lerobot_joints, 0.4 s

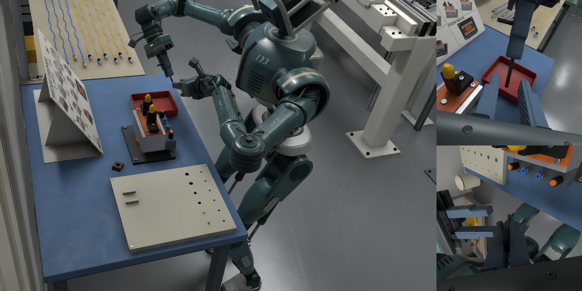R joints 79 58 -68 113 -53 79 -149, 365 -124 220, -25 66 -71, 29 -64 -71, 5. L joints 87 38 -90 137 44 -41 51, 343 -68 212, 32 -83 -46, -93 -36 0, 25. Torso joints 413. Base. Camera 821 1250 1155, -34 -68 -65, -93 34 13
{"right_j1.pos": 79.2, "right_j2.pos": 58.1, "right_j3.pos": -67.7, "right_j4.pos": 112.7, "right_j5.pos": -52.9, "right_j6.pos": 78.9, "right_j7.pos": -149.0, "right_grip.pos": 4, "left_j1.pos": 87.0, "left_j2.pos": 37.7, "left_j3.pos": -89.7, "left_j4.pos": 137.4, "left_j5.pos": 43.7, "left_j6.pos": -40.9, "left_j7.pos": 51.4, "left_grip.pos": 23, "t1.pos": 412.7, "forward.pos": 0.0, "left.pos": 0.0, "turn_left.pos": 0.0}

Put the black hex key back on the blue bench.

{"right_j1.pos": 79.2, "right_j2.pos": 58.2, "right_j3.pos": -67.7, "right_j4.pos": 112.7, "right_j5.pos": -52.8, "right_j6.pos": 78.8, "right_j7.pos": -149.0, "right_grip.pos": 0, "left_j1.pos": 84.4, "left_j2.pos": 32.9, "left_j3.pos": -90.0, "left_j4.pos": 133.6, "left_j5.pos": 40.1, "left_j6.pos": -42.1, "left_j7.pos": 52.4, "left_grip.pos": 0, "t1.pos": 412.7, "forward.pos": -0.1, "left.pos": -0.1, "turn_left.pos": 0.0}
